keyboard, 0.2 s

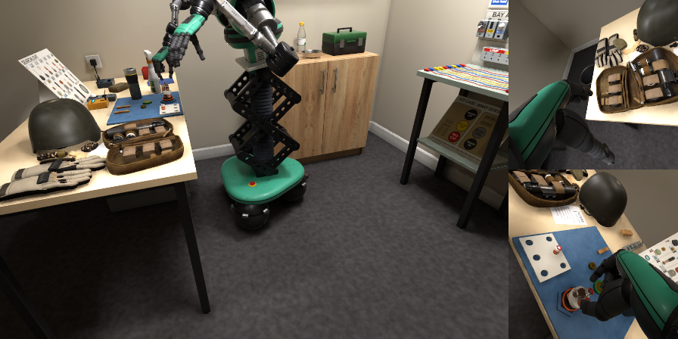R -449 321 1472, 0 100 -1, -67 -1 -74, 21, tips 15 20 125, 15 69 125, 6 43 74, -10 40 66, -21 39 59. L -230 175 1039, 0 100 -1, 69 1 73, 96, tips 15 12 123, 21 -106 124, 4 -106 125, -12 -107 122, -28 -104 102. Base. Camera 1207, -3 51 86, 100 5 0

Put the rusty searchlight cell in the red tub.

R> x4 thumb 0 1 1 index 0 5 1 middle 0 1 2 ring 0 0 1 little 0 0 1
